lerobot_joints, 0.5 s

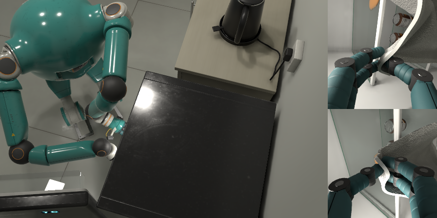R joints 92 39 -61 93 -141 52 36, 634 66 585, 51 49 -71, -52 -48 -70, 0, tips 0 -6 142, 12 7 145, -12 5 144. L joints 138 4 -139 109 -112 91 12, 475 112 551, 71 53 -46, -27 -40 -88, 0, tips 0 7 146, 12 -5 147, -12 -5 147. Torso joints 216. Camera 1015 -43 1984, -39 21 -90, 48 88 0
{"right_j1.pos": 91.5, "right_j2.pos": 38.7, "right_j3.pos": -61.4, "right_j4.pos": 93.3, "right_j5.pos": -141.2, "right_j6.pos": 51.9, "right_j7.pos": 35.6, "right_grip.pos": 0, "right_thumb_x.pos": 0.0, "right_thumb_y.pos": -6.1, "right_thumb_z.pos": 142.3, "right_index_x.pos": 11.5, "right_index_y.pos": 6.5, "right_index_z.pos": 145.0, "right_middle_x.pos": -11.5, "right_middle_y.pos": 4.5, "right_middle_z.pos": 144.4, "left_j1.pos": 137.6, "left_j2.pos": 3.6, "left_j3.pos": -139.4, "left_j4.pos": 109.3, "left_j5.pos": -112.3, "left_j6.pos": 91.0, "left_j7.pos": 11.7, "left_grip.pos": 0, "left_thumb_x.pos": 0.0, "left_thumb_y.pos": 7.2, "left_thumb_z.pos": 145.8, "left_index_x.pos": 11.5, "left_index_y.pos": -4.8, "left_index_z.pos": 147.2, "left_middle_x.pos": -11.5, "left_middle_y.pos": -5.0, "left_middle_z.pos": 147.0, "t1.pos": 216.4}

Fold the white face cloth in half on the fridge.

{"right_j1.pos": 95.4, "right_j2.pos": 25.1, "right_j3.pos": -65.1, "right_j4.pos": 63.2, "right_j5.pos": -138.2, "right_j6.pos": 29.0, "right_j7.pos": 24.1, "right_grip.pos": 0, "right_thumb_x.pos": 0.0, "right_thumb_y.pos": 16.0, "right_thumb_z.pos": 128.9, "right_index_x.pos": 11.5, "right_index_y.pos": -13.4, "right_index_z.pos": 134.0, "right_middle_x.pos": -11.5, "right_middle_y.pos": -13.7, "right_middle_z.pos": 134.6, "left_j1.pos": 133.2, "left_j2.pos": 6.3, "left_j3.pos": -137.2, "left_j4.pos": 100.3, "left_j5.pos": -110.7, "left_j6.pos": 92.4, "left_j7.pos": 3.4, "left_grip.pos": 0, "left_thumb_x.pos": 0.0, "left_thumb_y.pos": -25.3, "left_thumb_z.pos": 124.3, "left_index_x.pos": 11.5, "left_index_y.pos": 20.7, "left_index_z.pos": 131.5, "left_middle_x.pos": -11.5, "left_middle_y.pos": 21.2, "left_middle_z.pos": 131.5, "t1.pos": 217.2}
